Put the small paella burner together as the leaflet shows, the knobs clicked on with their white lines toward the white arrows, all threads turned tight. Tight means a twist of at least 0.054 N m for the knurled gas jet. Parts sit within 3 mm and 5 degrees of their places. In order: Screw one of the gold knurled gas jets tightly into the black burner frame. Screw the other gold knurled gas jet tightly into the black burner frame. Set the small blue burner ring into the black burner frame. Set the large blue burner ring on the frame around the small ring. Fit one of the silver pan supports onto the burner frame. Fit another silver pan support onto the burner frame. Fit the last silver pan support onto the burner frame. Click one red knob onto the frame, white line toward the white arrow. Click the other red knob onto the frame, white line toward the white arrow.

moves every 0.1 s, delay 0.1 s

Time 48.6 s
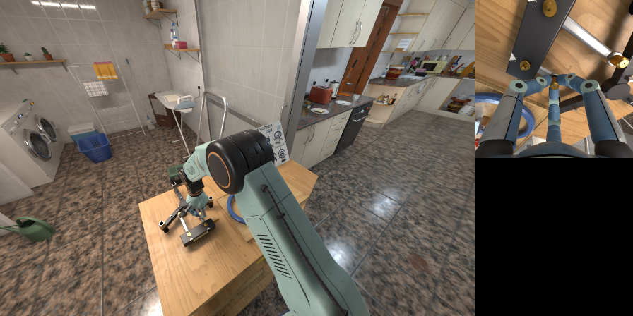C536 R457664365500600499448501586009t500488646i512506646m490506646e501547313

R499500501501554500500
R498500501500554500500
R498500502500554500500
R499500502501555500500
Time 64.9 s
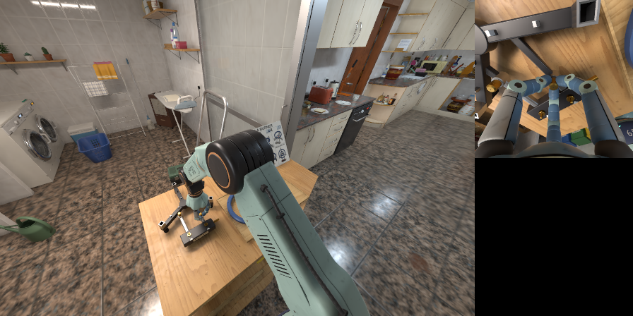C536 R457664364500600500584500445008t500487646i510506646m490506646e501547313

R499500500500492500500t500501500i499500500m501500500
R499500500500475500500t500498500i502501500m498501500
R499500500500458501500t500496500i503502500m496502500
R500500499500450501500t500495499i504502499m496502499
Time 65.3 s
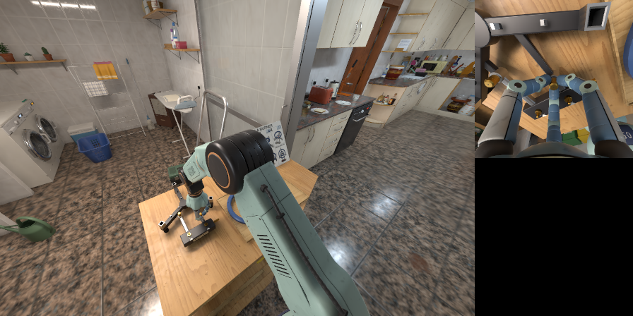C536 R457664364500600500595500469013t500485647i512508647m488507647e501547313

R500500500500449500500t500497500
R500500500500448500500m498501500
R500500500500449500500
R500500500500448501500
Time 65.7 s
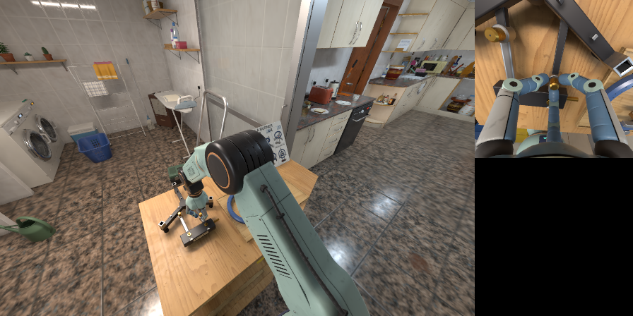C536 R457664364500600500590500544020t500482647i515510646m484509646e501547313

R500500500499448501500i501500500
R501500500499449500500
R500500500500449500500
R500500500500449501500
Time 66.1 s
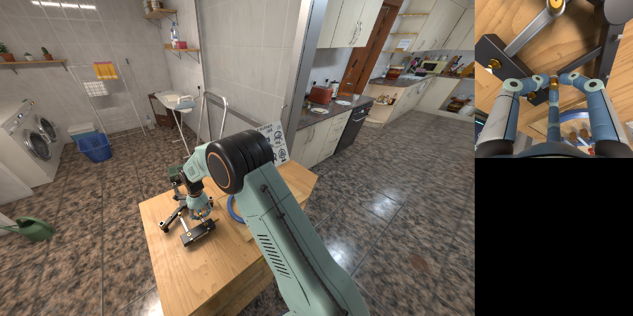C536 R457664364500600500542500591021t500482647i516510646m484509647e501547313

R500500500500449501500
R500500500500449500500
R500500500500449500500
R500500500500449500500
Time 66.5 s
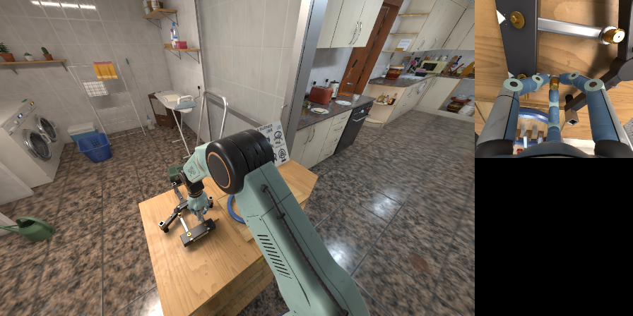C536 R457664364500600500466500594021t500482647i516510646m484509647e501547313

R500500500500449500500
R500500500500448500500
R500500500499448500500
R500500500499449500500
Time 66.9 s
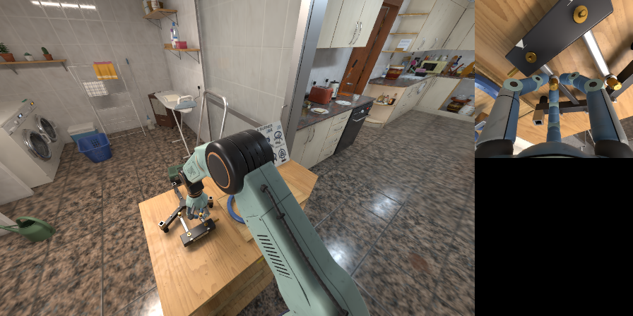C536 R457664364500600500410500544021t500482647i516510646m484509647e501546313

R500500500500449501500
R500500500500448501500
R500500500500448500500
R500500500500449500500
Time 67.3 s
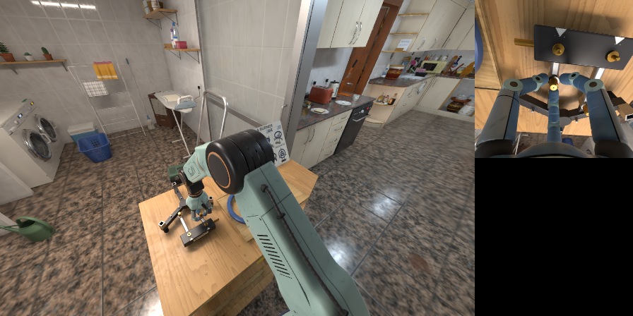C536 R457664364500600500409500459021t500482647i516510646m484509647e501547313

R500500500500449500500
R500500500500449501500
R500500500500452501500
R500500500500470500500
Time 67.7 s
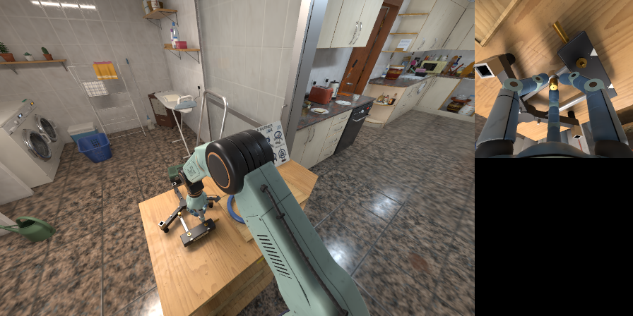C536 R457664364500600500455500411021t500482647i516510646m484509647e501547313

hold
R500500500500498500500
hold
hold
